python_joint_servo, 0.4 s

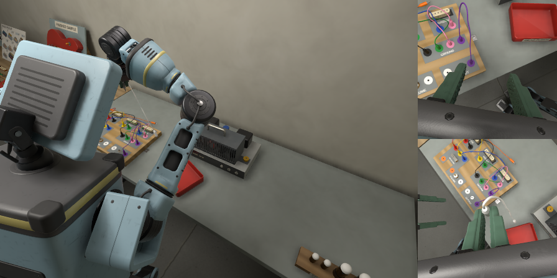R joints 134 19 -71 88 98 -91 30, 493 -1 445, 35 34 -87, 70 -71 0, 9. L joints 122 60 -83 133 93 -65 22, 411 141 268, 34 -48 -81, -82 -58 0, 60. Torso joints 455. Base. Camera -154 -479 864, 70 16 -70, 22 -98 -1
right.servo_j([2.341, 0.328, -1.236, 1.530, 1.713, -1.587, 0.519])
right.gripper.move(0.009)
left.servo_j([2.126, 1.046, -1.442, 2.326, 1.626, -1.134, 0.383])
left.gripper.move(0.060)
torso.move(0.455)
base.move(0.000, 0.000, 0.000)

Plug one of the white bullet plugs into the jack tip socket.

right.servo_j([2.341, 0.329, -1.236, 1.532, 1.714, -1.587, 0.521])
right.gripper.move(0.000)
base.move(0.026, 0.061, -0.001)
